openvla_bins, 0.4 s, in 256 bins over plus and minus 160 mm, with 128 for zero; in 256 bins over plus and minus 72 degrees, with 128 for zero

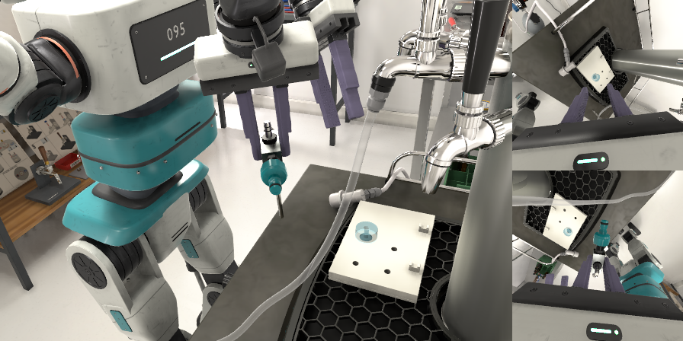R 19 -32 596, 13 64 76, -99 14 6, 26. L 136 -87 703, 26 97 -4, 46 -15 -88, 47. Base. Camera 1417, -7 -84 -54

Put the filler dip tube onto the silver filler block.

126 127 123 124 128 135 0 136 124 129 126 207 124 94 128 128 128
